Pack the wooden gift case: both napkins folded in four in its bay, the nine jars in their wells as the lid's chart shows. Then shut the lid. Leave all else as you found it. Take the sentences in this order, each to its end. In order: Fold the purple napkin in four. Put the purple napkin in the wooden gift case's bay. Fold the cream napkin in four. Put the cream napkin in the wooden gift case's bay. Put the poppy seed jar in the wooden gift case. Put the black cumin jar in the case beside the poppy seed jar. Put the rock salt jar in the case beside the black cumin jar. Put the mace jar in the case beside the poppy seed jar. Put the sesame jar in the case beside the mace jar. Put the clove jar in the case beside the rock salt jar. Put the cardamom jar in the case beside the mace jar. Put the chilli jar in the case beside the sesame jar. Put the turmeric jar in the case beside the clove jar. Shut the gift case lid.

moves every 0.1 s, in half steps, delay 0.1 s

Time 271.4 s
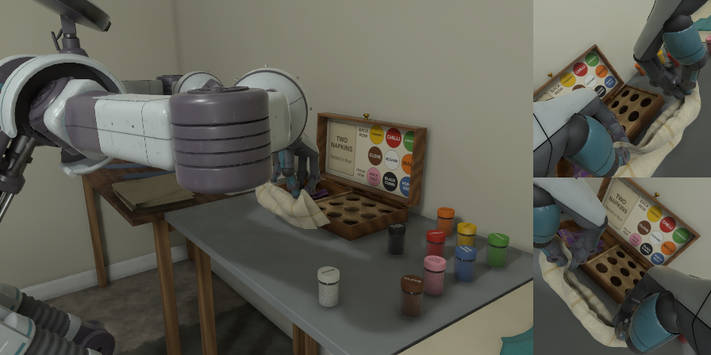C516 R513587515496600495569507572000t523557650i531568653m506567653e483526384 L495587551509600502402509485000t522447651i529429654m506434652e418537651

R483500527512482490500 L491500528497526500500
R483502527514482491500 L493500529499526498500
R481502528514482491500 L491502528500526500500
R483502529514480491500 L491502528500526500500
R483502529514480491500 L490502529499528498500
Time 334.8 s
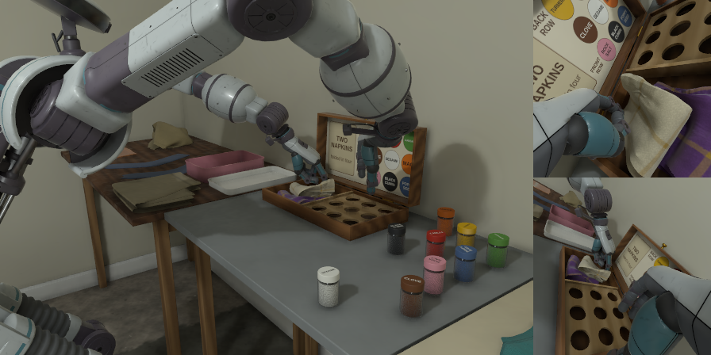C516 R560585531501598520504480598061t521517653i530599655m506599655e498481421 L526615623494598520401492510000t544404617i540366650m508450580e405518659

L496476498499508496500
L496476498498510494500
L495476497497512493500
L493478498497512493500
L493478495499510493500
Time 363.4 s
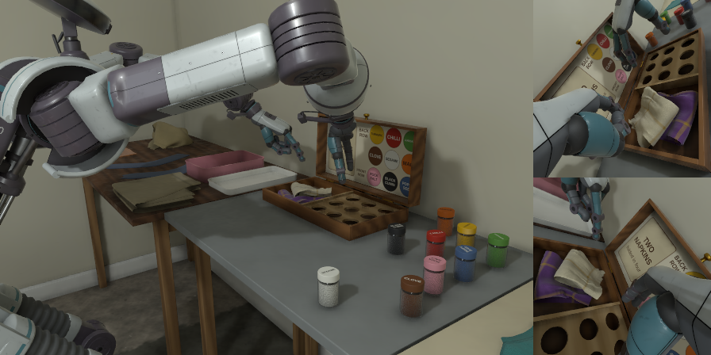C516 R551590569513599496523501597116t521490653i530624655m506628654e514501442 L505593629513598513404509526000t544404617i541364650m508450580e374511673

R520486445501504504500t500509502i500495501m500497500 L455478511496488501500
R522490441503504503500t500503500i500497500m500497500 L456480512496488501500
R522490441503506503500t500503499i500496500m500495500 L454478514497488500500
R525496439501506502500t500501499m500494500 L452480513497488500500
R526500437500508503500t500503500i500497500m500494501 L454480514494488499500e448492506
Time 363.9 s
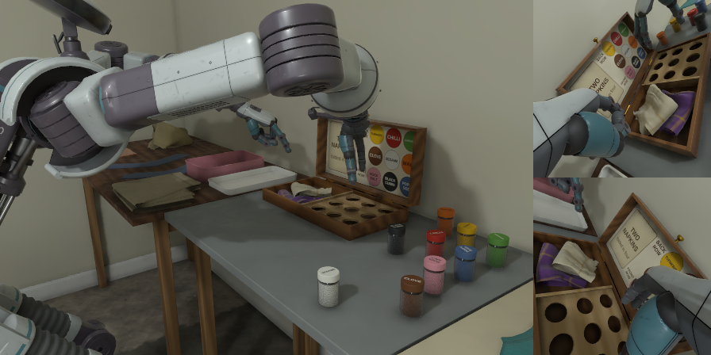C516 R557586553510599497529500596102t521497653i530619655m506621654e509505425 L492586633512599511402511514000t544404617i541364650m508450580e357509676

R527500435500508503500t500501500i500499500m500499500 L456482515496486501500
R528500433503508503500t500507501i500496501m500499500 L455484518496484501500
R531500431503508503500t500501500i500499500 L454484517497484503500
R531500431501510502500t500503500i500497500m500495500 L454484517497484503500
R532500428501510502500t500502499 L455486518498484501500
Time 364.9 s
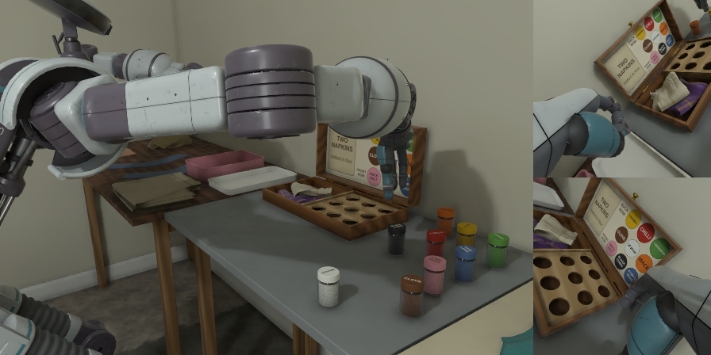C516 R573586517506600499542498591083t522507653i529611655m506610654e498516402 L469578642509599507401510486000t544404617i541364650m508450580e333510677

R543502416501508502500t500504500i500497500m500496500 L452490523497484503500e451508496
R543502416501508502500t500504500i500497500m500495500 L453490525496484501500e449510495
R543504414500508503500t500504500i500497500 L453490525496484501500e452506492
R545506409500510503500t500504500i500497500m500496500 L453490525498484501500e451512493
R549504408501510502500t500504500i500497500m500497500 L455490527498484501500e452512492
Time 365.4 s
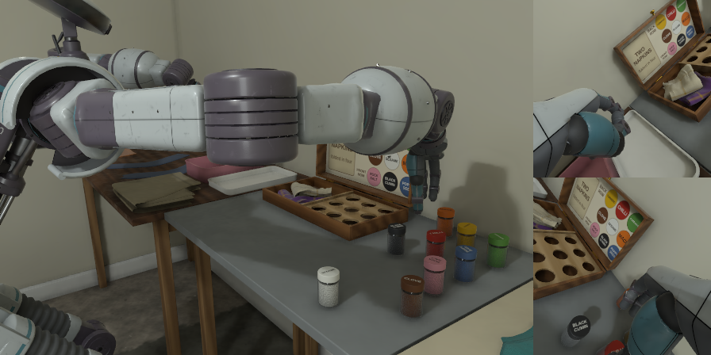C516 R586587492503600500550498586069t522514653i529606655m506602655e490523392 L455575648508600505405509469000t544404617i541364650m508450580e317513675

R551506407501508502500t500504500i500496500m500496500 L453494525497482503500
R551506407501508502500t500503500i500496500m500496500 L455494527496482501500
R548506410501508502500t500502500i500496500 L457494527496484501500
R530504442500506503500i501496500m500499500 L473498517
Rt500501500i500499500m500499500 L489500506
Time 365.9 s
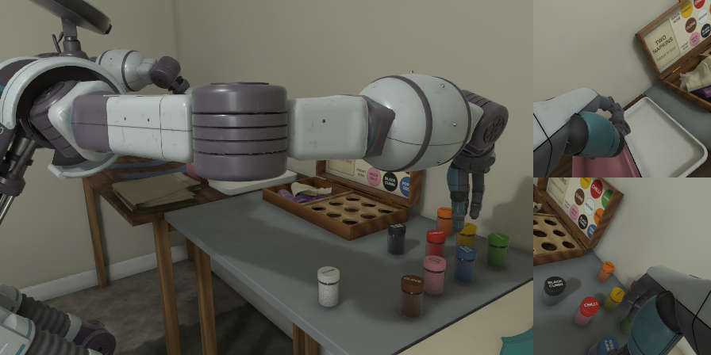C516 R597589470501600502556498583060t522518653i530600655m506597655e488526389 L444574654507600503410508457000t544404617i541364650m508450580e305517673

R503500500t500506500i500497500m500498500 L501500502501500502500
R501502502499500498500t500501500i500499500m500499500
Rt500499500i500498500m500501500
R498502501 L499500498
R498518501
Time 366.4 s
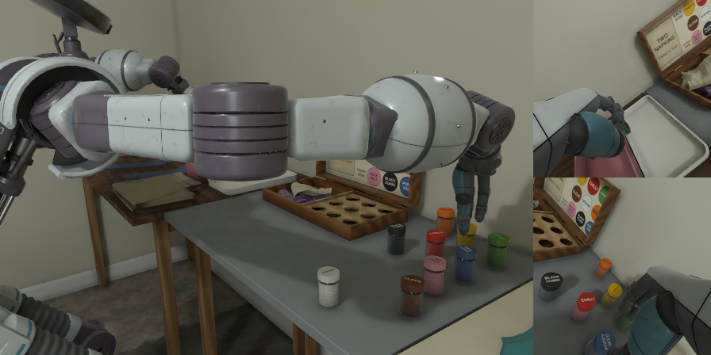C516 R597589470501600502556498583058t521519653i530597655m506597655e488526389 L444574654507600503410507457000t544404617i541364650m508450580e306517673

R498536501
R500544500
R500540500
R500536500
R498532501
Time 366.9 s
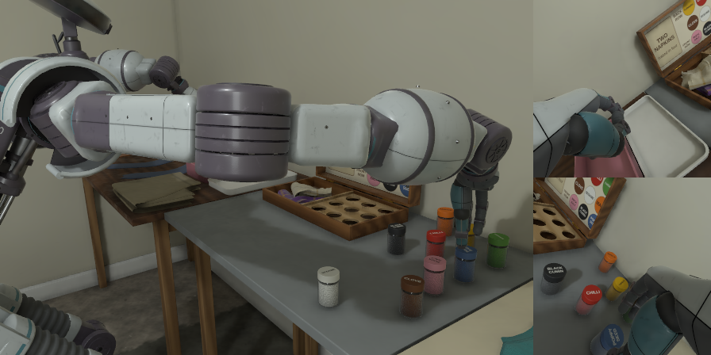C516 R597599470501600502556498583058t521519653i530597655m506597655e489526390 L444574654506600503410507457000t544404617i541364650m508450580e306517673

R498526501
R500524500
R500522500
R499520498
R500514500
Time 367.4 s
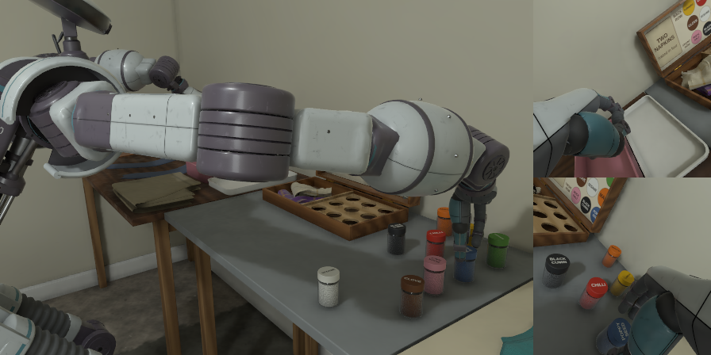C516 R597605470501600502556498583058t521519653i530597655m506597655e489527391 L444574654506600503410507457000t544404617i541364650m508450580e306517673

R500510500
R500506500
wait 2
Ri500499500
Rt500501500m500499500
Ri500498500m500498500
Rm500499500
Rt500507499i500495499m500498499
Rt500501500i500498500m500498500
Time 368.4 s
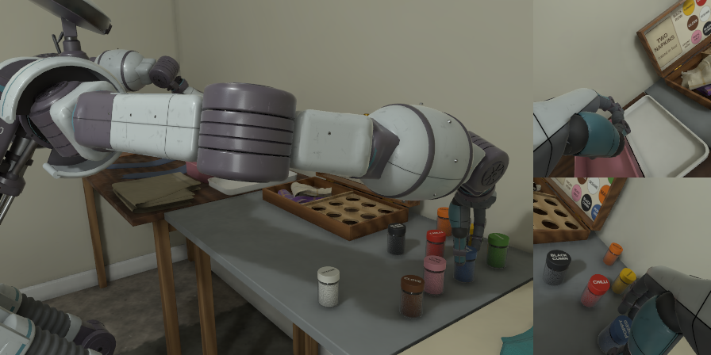C516 R597606470501600502556498583056t521519653i530595655m506596655e489527391 L444574654506600503410507457000t544404617i541364650m508450580e306517673

Rt500501500i500498500m500499500
Rt500506500i500495500m500497500
Rt500500501i500498500m500499500
Rt500502500i500499500m500496500
Rt500504500i500496500m500498500
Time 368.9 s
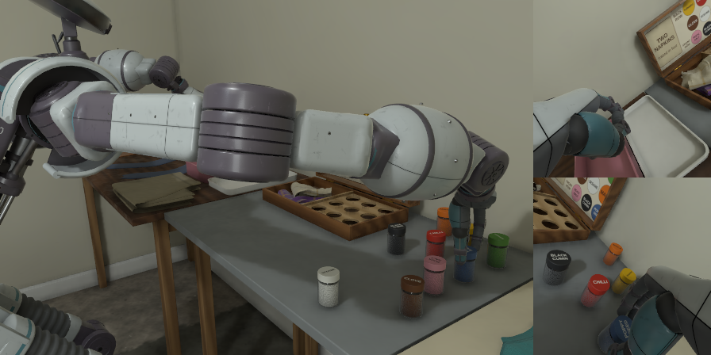C516 R597606470501600502556498583047t521524653i530590655m506593654e489527391 L444574654506600503410507457000t544404617i541364650m508450580e306517673

Rt500501500i500498500m500499500
Rt500503500i500498500m500497500
Rt500505499i500496499m500498500
Rt501514497i500491498m500496499
Rt500499500i500501500m500498500
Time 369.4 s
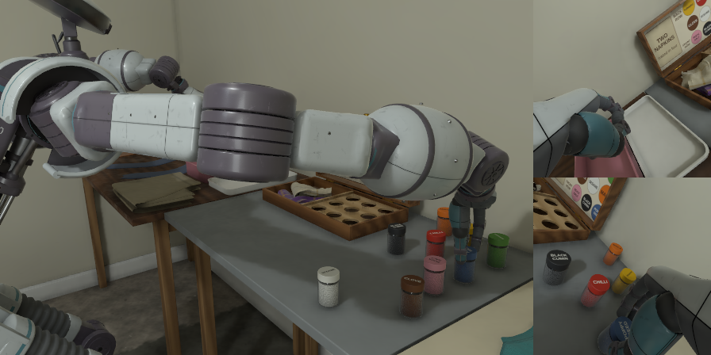C516 R597606470501600502556498583038t522529653i530586654m506589654e489527391 L444574654506600503410507457000t544404617i541364650m508450580e306517673

hold
Rt500501500i500499500m500501500
Rt501512498i500492498m500498499
Rt501521495i500487497m500495498
Rt502525493i500483496m500492498
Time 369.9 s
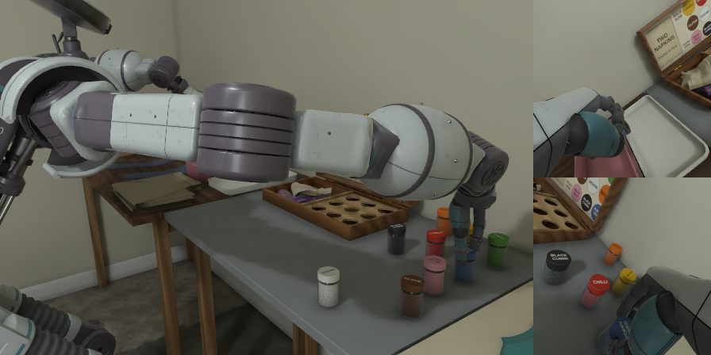C516 R597606470501600502556498583034t521532652i530586654m506587654e489527391 L444574654506600503410507457000t544404617i541364650m508450580e306517673

Rt503526493i500482495m500491498
Rt503527492i499481494m500490497
Ri499480495
Ri499481495
Rm501491498
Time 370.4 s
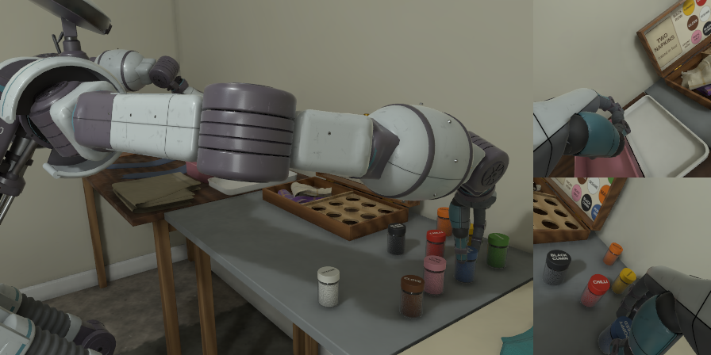C516 R597606470501600502556498583033t521532653i530585654m505586654e489527391 L444574654506600503410507457000t544404617i541364650m508450580e306517673

hold
R500498500t503525493i499483495m501492498
R500490500t503524493
R500478500t503523494i500484496
R498460501500498500500i500485496m500493498
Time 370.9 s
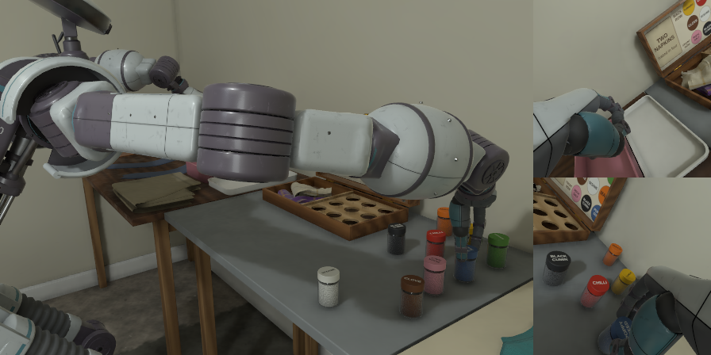C516 R597605470501600502556498583033t521532653i530585654m506586654e489527391 L444574654506600503410507457000t544404617i541364650m508450580e306517673

R497444505500496500500t503522494
R495430509500496500500
R493426511500496500500t503521494
R492436512500494500500
R490454516i499486496
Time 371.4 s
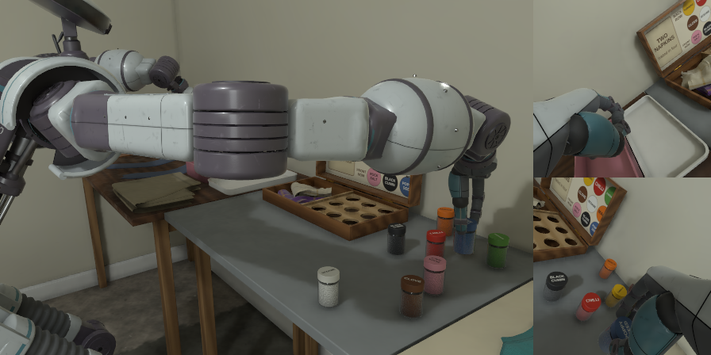C516 R596589472502600502553498584033t521532653i530585654m505586654e488525390 L444574654507600503410507457000t544404617i541364650m508450580e306517673

R486476521500494500500
R481492528498490501500
R475500536500488503500
R468500546501490502500e505504503
R460500556500490500500
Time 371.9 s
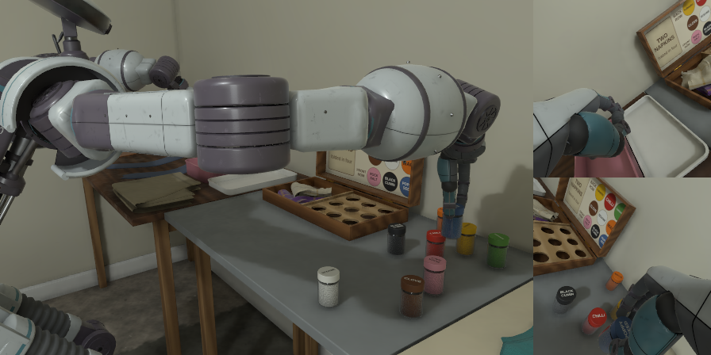C516 R590585481501600502546498589033t522532653i530585654m505586654e489524390 L444574654506600503410507457000t544404617i541364650m508450580e306517673

R455500562500490500500
R451500570500488500500
R448502576501490502500
R446500580501490502500
R446500580501490502500
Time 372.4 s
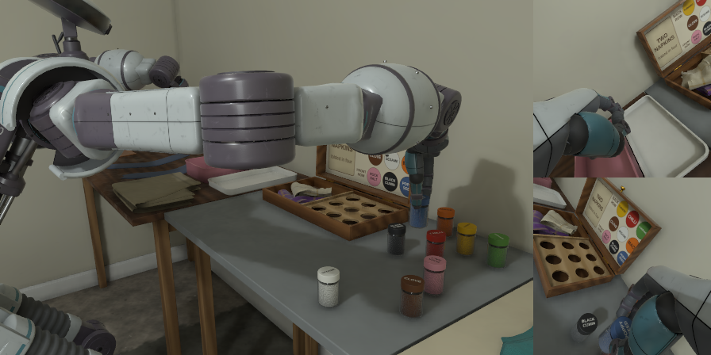C516 R578585497501600501538498592033t522532653i530585654m505586654e490523392 L444574654506600503410507457000t544404617i541364650m508450580e306517673

R445502581500488500500
R443502579502488499500
R445502578503490500500e518492522
R447502574501490502500
R451504570501490502500
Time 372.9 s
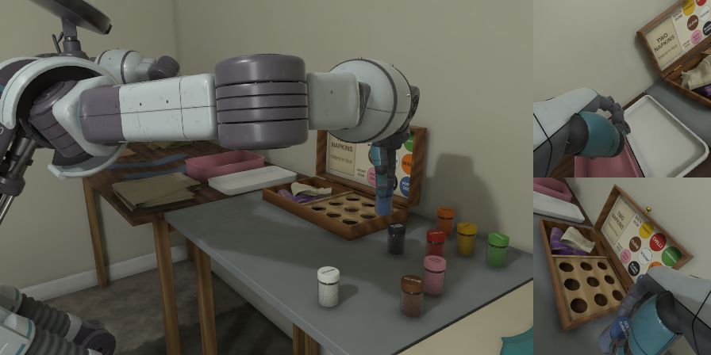C516 R564585518501600502529498596033t522532653i530585654m505586654e495519398 L444574654506600503410507457000t544404617i541364650m508450580e306517673

R455502565500490500500
R461502557500490500500
R465502549501488502500
R473504537501488502500
R481504528503490500500
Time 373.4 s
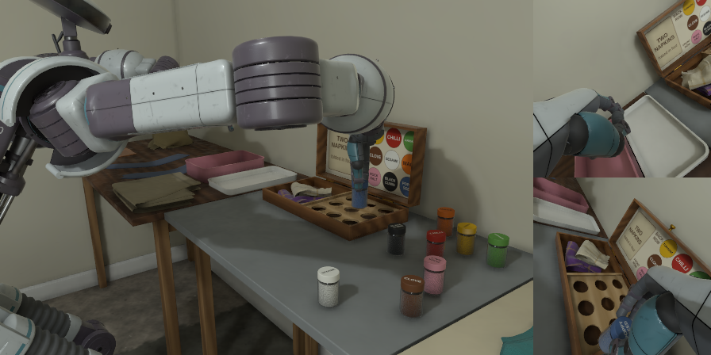C516 R553586533500600501520499598033t522532653i530585654m505586654e500514406 L444574654506600503410507457000t544404617i541364650m508450580e306517673

R487508519502494499500
R490516513500496500500
R490526510500496500500
R493536508
R497542505500496500500
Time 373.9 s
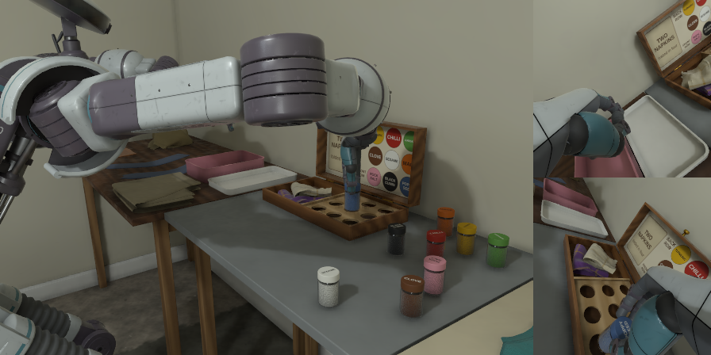C516 R550591538500600502514498599033t522532653i530585654m505586654e502513410 L444574654506600503410507457000t544404617i541364650m508450580e306517673

R497540503
R498526501
hold
hold
hold
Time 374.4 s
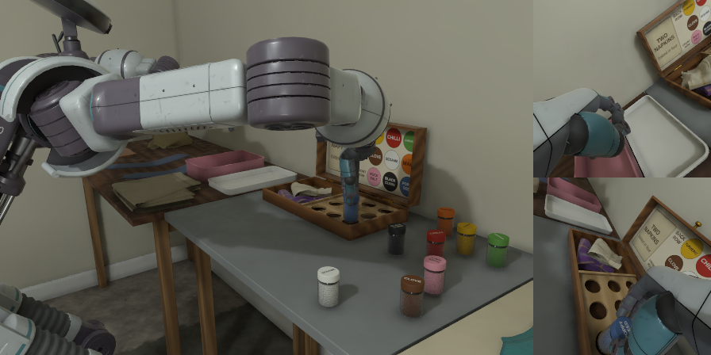C516 R549597538500600502513498599033t522532653i530585654m505586654e504515412 L444574654506600503410507457000t544404617i541364650m508450580e306517673

R498502501
R500506503
R500512503
R498516501
R500520500
